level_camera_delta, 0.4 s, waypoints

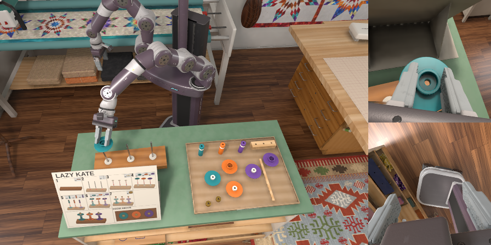R -481 991 1185, 0 100 0, 13 0 99, 94. L -345 925 569, -18 71 -68, -97 -1 25, 35. Base. Camera 2021, 2 80 59, 100 -2 0

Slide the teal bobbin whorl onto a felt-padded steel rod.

R500500500 L477511504500503501465 B500500500
